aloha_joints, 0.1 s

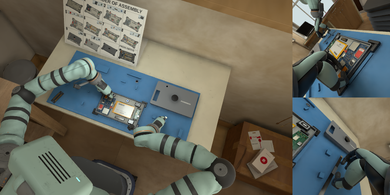R joints 99 69 -93 138 86 -109 148, 445 -203 31, 2 -9 -100, 94 -33 5, 14, tips 14 21 91, 15 59 92, 6 36 62. L joints 65 45 -42 93 124 -93 -18, 502 87 14, 0 0 -100, 14 99 0, 1, tips 15 -29 90, 15 -49 92, 5 -36 57. Torso joints 196. Base. Camera 197 -206 996, 35 10 -93, 36 -93 3
[1.140, 0.788, -0.740, 1.626, 2.158, -1.624, -0.321, 0.01, 0.015, -0.029, 0.090, 0.015, -0.049, 0.092, 0.005, -0.036, 0.057, 1.728, 1.212, -1.626, 2.404, 1.495, -1.903, 2.584, 0.18, 0.014, 0.021, 0.091, 0.015, 0.059, 0.092, 0.006, 0.036, 0.062, 0.196, 0.000, 0.000, 0.000]

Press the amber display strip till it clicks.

[1.139, 0.789, -0.740, 1.626, 2.157, -1.624, -0.321, 0.05, 0.015, -0.026, 0.090, 0.015, -0.051, 0.092, 0.005, -0.037, 0.057, 1.728, 1.212, -1.626, 2.404, 1.496, -1.904, 2.585, 0.18, 0.014, 0.021, 0.091, 0.015, 0.059, 0.092, 0.006, 0.036, 0.062, 0.196, 0.000, 0.000, 0.000]
